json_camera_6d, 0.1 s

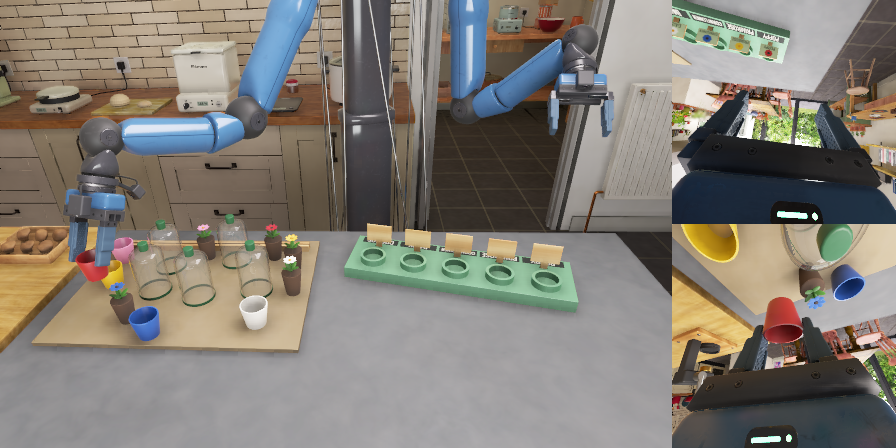R -459 62 844, -12 99 2, 95 12 -28, 49. L 525 -206 974, -15 95 -29, 97 9 -23, 94. Base. Camera 1487, -4 -87 -50
{"right": {"position": [-0.459, 0.062, 0.844], "rotation": [0.277, 0.010, 0.961, 0.954, 0.119, -0.276], "gripper": 0.049}, "left": {"position": [0.525, -0.206, 0.974], "rotation": [0.194, 0.313, 0.930, 0.969, 0.085, -0.231], "gripper": 0.094}, "base": [0.000, 0.000, 0.000]}

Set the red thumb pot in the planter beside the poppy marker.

{"right": {"position": [-0.414, 0.040, 0.831], "rotation": [0.255, 0.008, 0.967, 0.961, 0.106, -0.255], "gripper": 0.046}, "left": {"position": [0.525, -0.206, 0.974], "rotation": [0.193, 0.314, 0.930, 0.969, 0.086, -0.231], "gripper": 0.094}, "base": [0.000, 0.000, 0.000]}
